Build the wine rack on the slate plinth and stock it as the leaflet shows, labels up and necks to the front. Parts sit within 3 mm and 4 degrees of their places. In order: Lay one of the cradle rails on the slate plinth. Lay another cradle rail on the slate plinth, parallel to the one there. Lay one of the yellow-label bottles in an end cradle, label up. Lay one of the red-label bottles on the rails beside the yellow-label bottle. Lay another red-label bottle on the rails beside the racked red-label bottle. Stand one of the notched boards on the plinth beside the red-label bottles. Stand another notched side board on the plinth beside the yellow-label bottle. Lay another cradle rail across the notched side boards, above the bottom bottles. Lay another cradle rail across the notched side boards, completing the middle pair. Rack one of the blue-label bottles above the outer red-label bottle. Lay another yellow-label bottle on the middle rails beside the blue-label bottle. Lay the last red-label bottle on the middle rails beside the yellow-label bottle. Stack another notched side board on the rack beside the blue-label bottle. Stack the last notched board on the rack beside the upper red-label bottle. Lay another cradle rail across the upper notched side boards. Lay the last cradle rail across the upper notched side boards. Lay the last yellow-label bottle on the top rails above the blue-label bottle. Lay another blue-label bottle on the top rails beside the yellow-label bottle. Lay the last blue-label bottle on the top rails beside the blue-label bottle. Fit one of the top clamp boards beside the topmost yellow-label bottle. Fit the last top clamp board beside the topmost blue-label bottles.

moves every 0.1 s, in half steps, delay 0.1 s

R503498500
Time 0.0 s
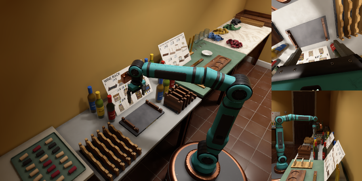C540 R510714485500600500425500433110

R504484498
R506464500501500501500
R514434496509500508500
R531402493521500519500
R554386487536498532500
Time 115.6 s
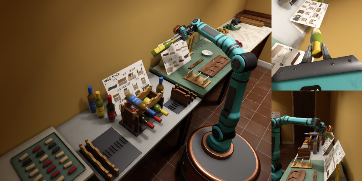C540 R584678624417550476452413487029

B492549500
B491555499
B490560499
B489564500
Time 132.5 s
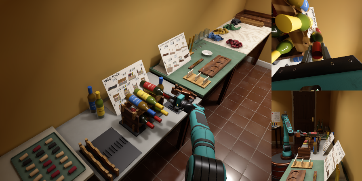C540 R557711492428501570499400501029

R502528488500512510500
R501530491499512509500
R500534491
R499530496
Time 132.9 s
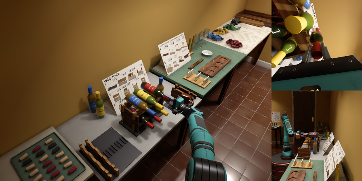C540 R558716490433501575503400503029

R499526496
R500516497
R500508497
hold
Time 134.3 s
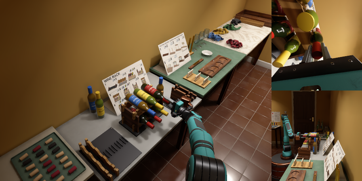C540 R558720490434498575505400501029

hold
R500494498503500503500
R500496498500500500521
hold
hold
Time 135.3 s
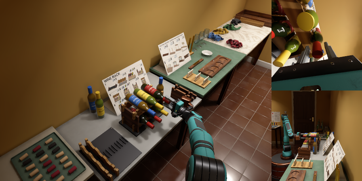C540 R559720489434499575504400502050

R560498466487478484500
R566496481479462471500
R570496497474446457500
R576496509472434447500
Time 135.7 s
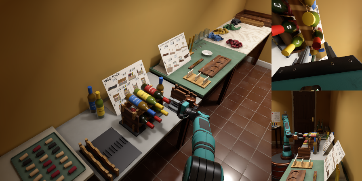C540 R566720484428507569497400507050

R580496518474428439486
R584496523477426435500
R583496527483426432500
R581494537491428428500
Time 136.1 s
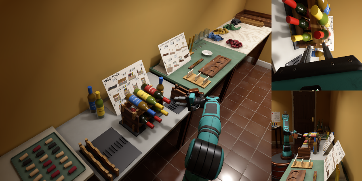C540 R577720486416536539466407513036

R578494549501428427500
R572492565510430427500
R563492588522432429500
R549492614533434431500
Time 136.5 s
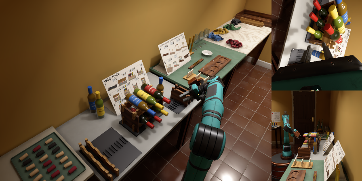C540 R588720493426566509433426497036

R536496633544438436500
R528504646554440442500
R523524650560444448500
R522548653562450455500
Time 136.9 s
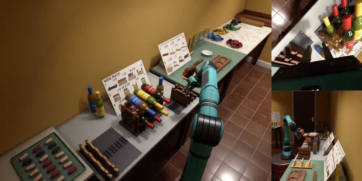C540 R595719511450587503420455461036

R515574645558458462500
R511594629551466470500
R509598600539476480500
R506586565528486487500
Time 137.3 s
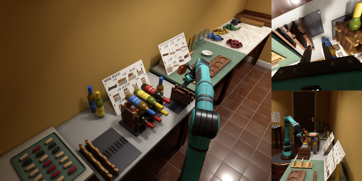C540 R598728533467592519426487433036

R502564535517492494500
R500536514
hold
hold
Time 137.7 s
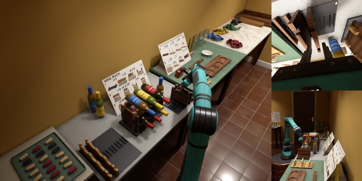C540 R599740541470591527431499428036

hold
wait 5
R499496496
hold
hold
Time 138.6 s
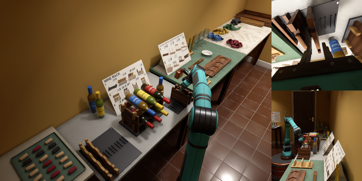C540 R599741541470591528431500428036

R499514496
R500532494
R500554494500502500500
R502562496
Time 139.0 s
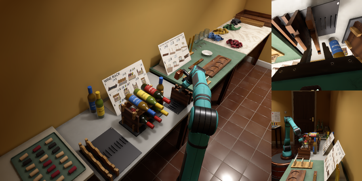C540 R598744541470591528431500428036

R500554497
R500540497500500500464
hold
R500510497
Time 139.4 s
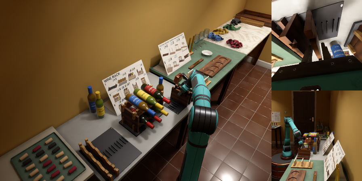C540 R599751541470591528430499428019

hold
R500500497
R500480497
R500456497
R499418496
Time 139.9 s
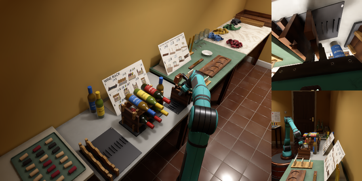C540 R599751541470591528430499428014

R496386493501500499500
R478370477
R460364461
R439360440
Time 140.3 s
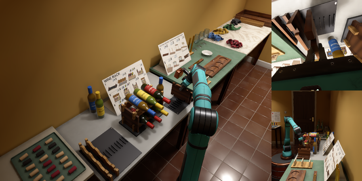C540 R597737540471591528431500428014

R423360427
R412358418
R406360415
R399364414
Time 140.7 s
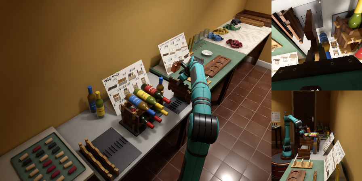C540 R586716530471591528430500428014

R395370412
R384380412
R377390413
R365402413
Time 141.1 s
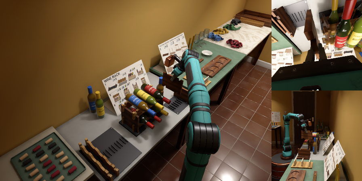C540 R568696516471591528430500428014

R358412412
R353424409
R350434406
R349448405
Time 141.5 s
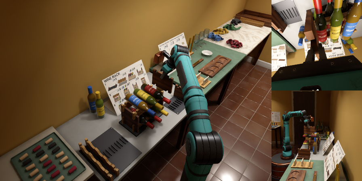C540 R547684503472592529430501428014

R346460402
R344476400
R342492400
R344514403
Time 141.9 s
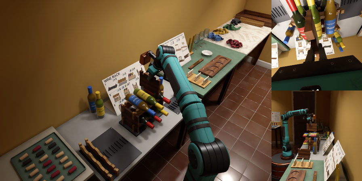C540 R525680489472592529430501428014

R350536406
R371566419
R398590435
R431594455
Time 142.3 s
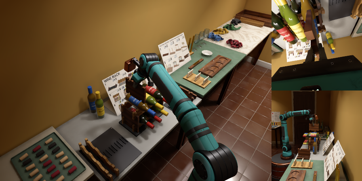C540 R506685478472591529430501428014

R461584474
R482556487
hold
R499512496
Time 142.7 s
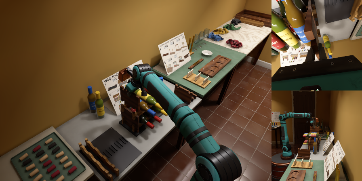C540 R499698474471591528430500428014

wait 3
R501496499
hold
R503496500
hold
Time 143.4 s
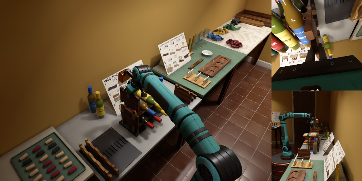C540 R499699474471591528431500428014

hold
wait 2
R501504499
R503512500
R503522500
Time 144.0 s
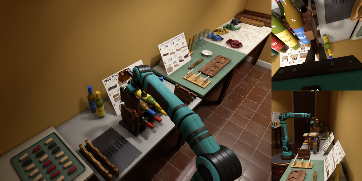C540 R499699474471591528430500428014

R501526499
R501532499
R500536497
R501538499
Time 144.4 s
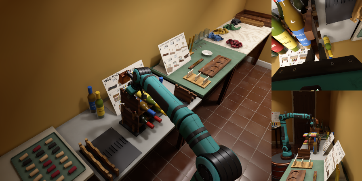C540 R499702474471591528431500428014

R501534499
R503526497
R503514497500500500500
hold
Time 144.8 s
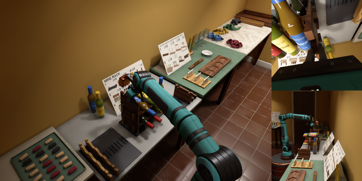C540 R499708474471591528431500428014

hold
hold
R501496499500500500500
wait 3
R501498499500500500512
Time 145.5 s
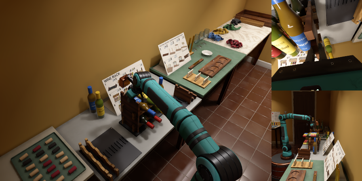C540 R499709474470591528431500428014

hold
hold
hold
R500490497
R500470497
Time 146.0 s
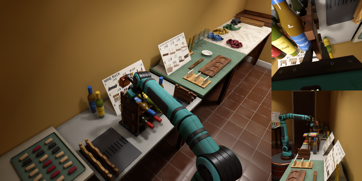C540 R499709474470591528431500428026

R506446500
R518416510
R542404526
R575410549
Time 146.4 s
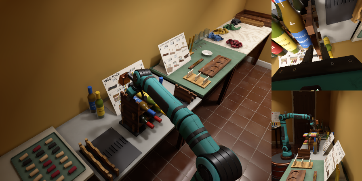C540 R500703475470591528431500428026

R608432571500500500510
R631462587
R644490598
R651510599
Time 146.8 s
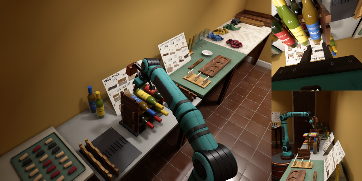C540 R512692483470591528431499428036

R652526601
R652540601
R649552598
R645566597
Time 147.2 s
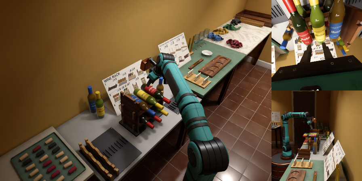C540 R534694498470591528431499428036

R641574595
R638582595
R635586595
R637588594
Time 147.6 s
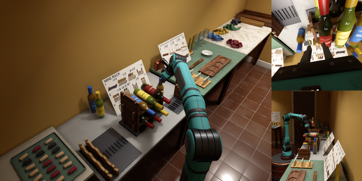C540 R555704513469591528431499428036

R635588592
R634590591
R634590591
R634590591
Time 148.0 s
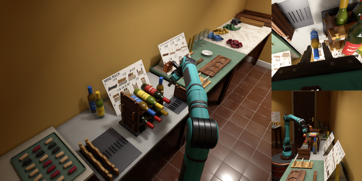C540 R575717527470591528431499428036

R632588589
R627586586
R614578576
R591566560
